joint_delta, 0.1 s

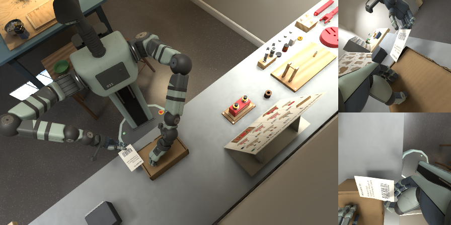R joints 134 53 31 136 26 -1 119, 403 -136 122, 57 73 -39, -43 -14 -89, 23, tips 12 21 104, 18 57 105, 3 57 106, -10 57 102. L joints 111 14 44 86 9 -24 -84, 518 -12 86, 1 -1 -100, -13 99 -1, 39, tips 12 -14 104, 18 -65 105, 3 -65 105, -11 -66 102. Torso joints 774. Base. Camera 903 20 1170, -46 11 -88, 49 86 -15

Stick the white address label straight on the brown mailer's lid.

R501500500501500501501499t500500500i500500500m500500500r500499500 L520509507532512509509501t500500500i500500500m500499500r500500500 B500500500
